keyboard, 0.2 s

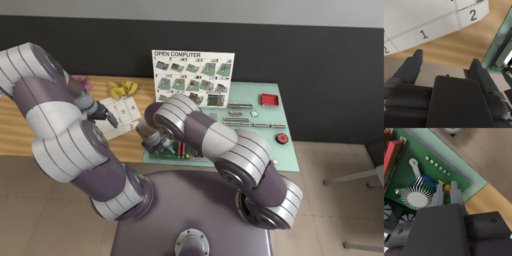R -164 764 298, 1 100 0, -70 0 -71, 14. L -400 656 383, 0 100 1, 100 0 -5, 94. Base. Camera 808, 0 88 48, 100 0 0

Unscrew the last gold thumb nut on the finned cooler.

R> e6 z15
